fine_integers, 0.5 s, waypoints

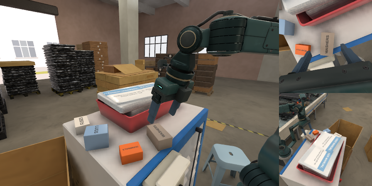R 267 123 1234, 31 -2 -95, -19 -98 -4, 84. Camera 83 431 1412, 64 -71 -29, -74 -67 0
26735,12326,123410,-30757,3004,-4877,8400

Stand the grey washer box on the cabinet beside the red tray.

26905,12010,120267,-30871,7439,-5445,8400
